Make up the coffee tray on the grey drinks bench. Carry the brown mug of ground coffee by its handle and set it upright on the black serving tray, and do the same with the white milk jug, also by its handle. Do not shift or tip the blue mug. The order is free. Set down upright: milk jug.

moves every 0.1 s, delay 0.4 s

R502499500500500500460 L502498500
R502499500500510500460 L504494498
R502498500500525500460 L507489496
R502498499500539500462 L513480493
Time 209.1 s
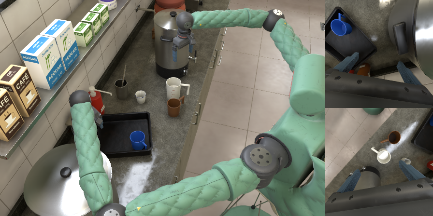C548 R531755582500600500425500433110e655716607 L420772461500600500426500433110e466734344

R502498499500548500500 L519471489
R502498499500554501500e495494498 L522466486
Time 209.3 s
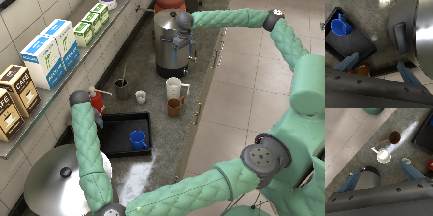C548 R531755582500600500425500434099e655716607 L420772461500600500426500433110e466734344

R502498500500556501500 L523465486
R502498500500555500500 L520470489
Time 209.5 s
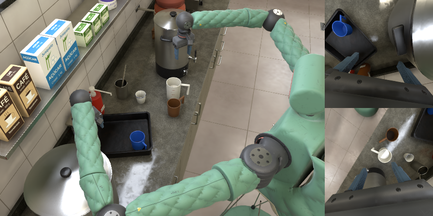C548 R531755582500600500412500453059e655716607 L421769460500600500426500433110e466734343

R501500500500555500500 L514479492
R500499501500551500500e492493497 L507487496
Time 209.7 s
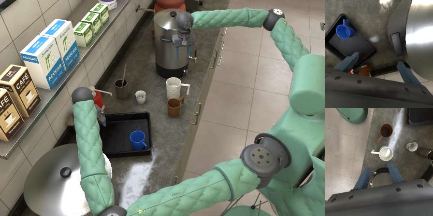C548 R531755581501600500401500489051e655715607 L426763457500600500426500433110e467733340

R501499501500545500500
R504502500500531500500
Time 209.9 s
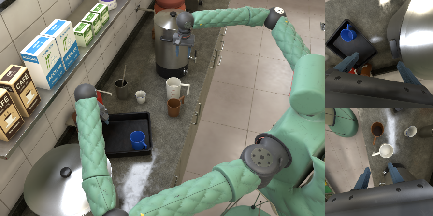C548 R531755581500600500405500530051e656713607 L430756455500600500426500433110e468732338

R506509499500516501500
R510519500499508502500 L503498500
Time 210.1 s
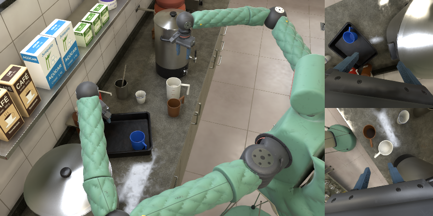C548 R531755581500600500424500565051e655712606 L432752453500600500426500433110e469731337

R513530500499510503500
R516538500498514505500
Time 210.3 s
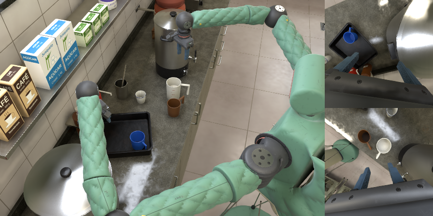C548 R531755582500600500447500585051e655710606 L432752453500600500426500433110e469731336

R516541501498516506500 L502498500
R517544501498517506500e518524505
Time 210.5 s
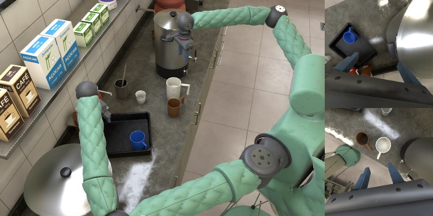C548 R532758581500600500455500589051e657710606 L432752453500600500426500433110e469731336

R516543500499517506500 Le497498507
R516543500499517507500
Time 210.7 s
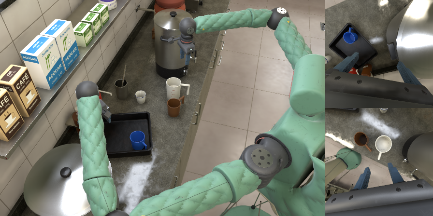C548 R534766582497600499462500593051e660714608 L433752453500600500426500433110e469731336

R516542501499517507500
R514541501500516506500
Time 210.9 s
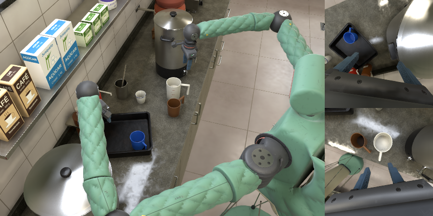C548 R538775582492600498474500597051e665719609 L433752453500600500426500433110e469731336

R511536501500513505500
R507527501500508503500
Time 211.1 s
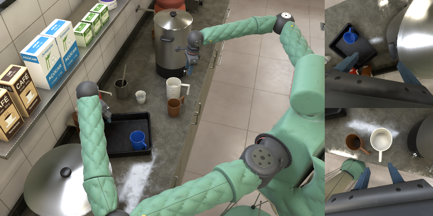C548 R541784582488599499487500599051e670723610 L433752453500600500426500433110e469731336

R504517500500504501500
R502509499
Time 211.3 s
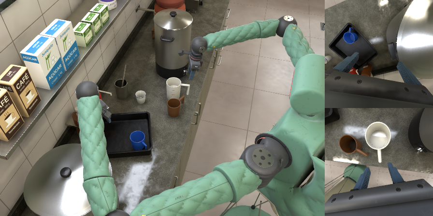C548 R544794582483599500499500600051e676728611 L433752453500600500426500433110e469731336

hold
hold
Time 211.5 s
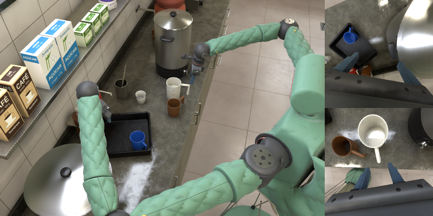C548 R546801583480598501508500600051e679733611 L433752453500600500426500433110e469731336

R502498500
hold
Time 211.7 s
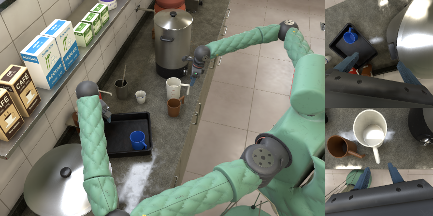C548 R546805583480598502510500599051e680735611 L433752453500600500426500433110e469731336

hold
R503498500 L503497500
R503497500 L504496500
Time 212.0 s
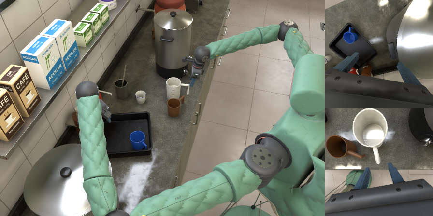C548 R546805582480598502510500600051e680736611 L432752453500600500426500433110e469731336

hold
hold
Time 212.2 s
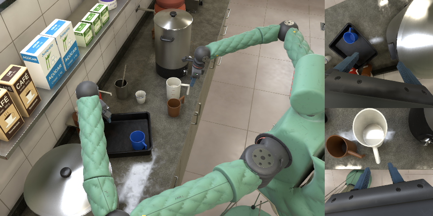C548 R546805583480598502510500600051e680736611 L433752453500600500426500433110e469731336

hold
R500506500
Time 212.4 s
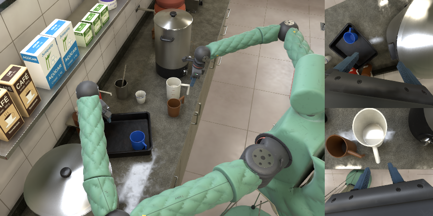C548 R546805583480598502510500600051e680736611 L433752453500600500426500433110e469731336

R498516500
R495527500e487513500
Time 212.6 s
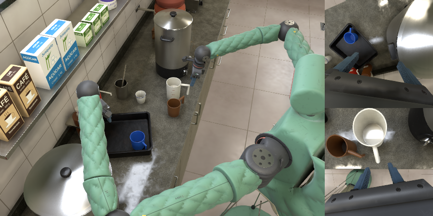C548 R546805583480598502510500600051e680735611 L433751453500600500426500433110e469731336

R494535500e483517499
R494537500e483519499 Le497500506
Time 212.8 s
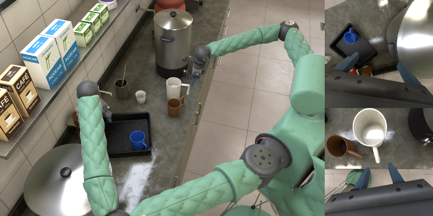C548 R546805583480598502510500600051e680735611 L433751453500600500426500433110e469731336

R495532501 L502498499
R496525500
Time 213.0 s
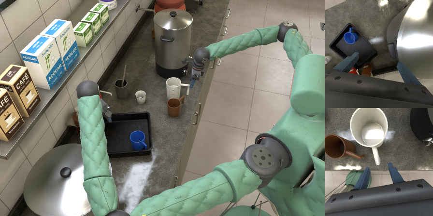C548 R545809583480598502510500600051e679737611 L433751453500600500426500433110e469731336

R497514500
R500508500
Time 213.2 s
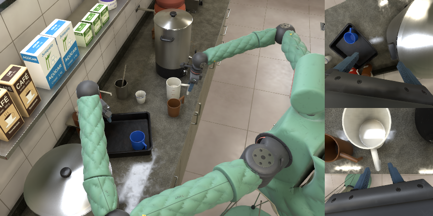C548 R544818583480598502510500600051e677740611 L433751453500600500426500433110e469730336

L502498500
hold
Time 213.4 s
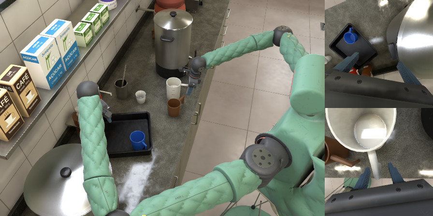C548 R542825583480598502510500600051e675744611 L433751453500600500426500433110e469730336

hold
R501498500500500501460
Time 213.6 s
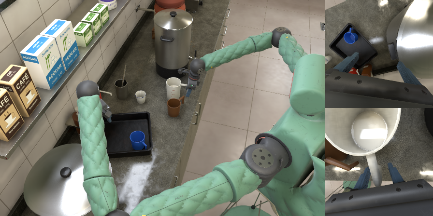C548 R542828583480598502510500600051e674746611 L433751453500600500426500433110e469730336

R501498500500500501460
R502498500500500500460
R502499500500500500460
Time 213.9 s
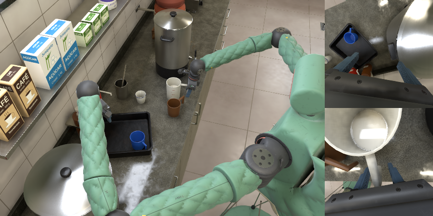C548 R542828583480598502510500600051e673746611 L433751453500600500426500433110e469730336

R501499499500500500480
hold
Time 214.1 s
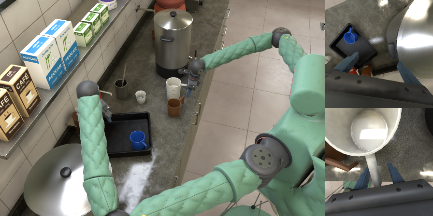C548 R541828583479598502510500600051e674746611 L433751453500600500426500433110e469730336

hold
hold
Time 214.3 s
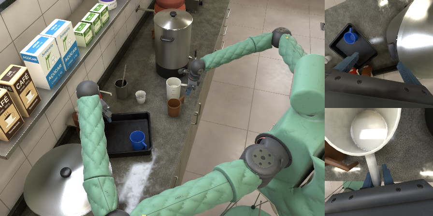C548 R542828583479598502510500600014e674746611 L433751453500600500426500433110e469730336

hold
R502493500
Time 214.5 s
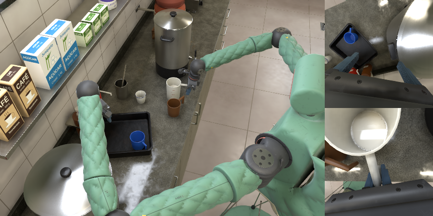C548 R541828583479598502510500600014e674746611 L433751453500600500426500433110e469730336

R502487500
R500476500
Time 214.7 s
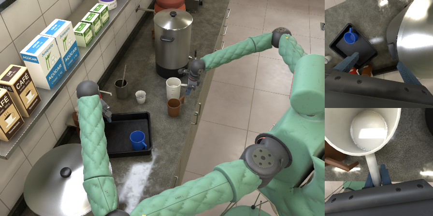C548 R541828583479598502510500600014e674746611 L433751453500600500426500433110e469730336

R501470500
R501471500e497490500
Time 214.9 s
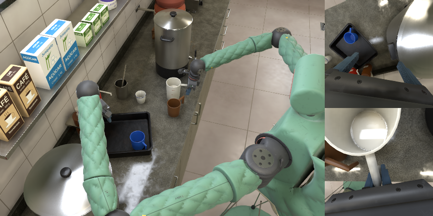C548 R541828583479598502510500600014e674746611 L433751453500600500426500433110e469730336

R502480500e496491500
R501489500
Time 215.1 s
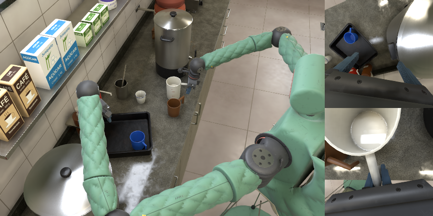C548 R542825583481598502510500600014e673745611 L433751453500600500426500433110e469730336

R501496500
hold
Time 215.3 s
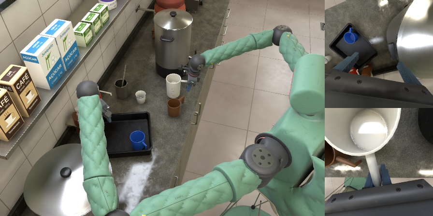C548 R542819583480598502510500600014e674743611 L433751453500600500426500433110e469730336

hold
R500491498500500502500
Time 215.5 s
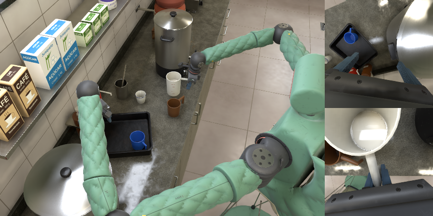C548 R542815583480598502510500600014e674740611 L433751453500600500426500433110e469731336

R497484495
R492475491
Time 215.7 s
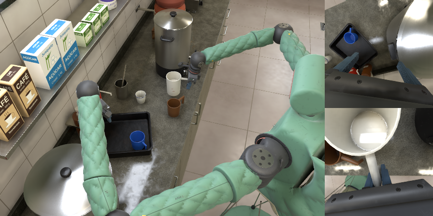C548 R541815583480598502510500600014e674740611 L433751453500600500426500433110e469731336

R486469487500499502500
R477468480501497502500
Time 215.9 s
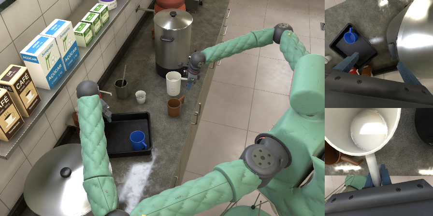C548 R541815583481598502510500600014e674740611 L433751453500600500426500433110e469731336

R470473473500495502500
R465481469500493502500e453495493
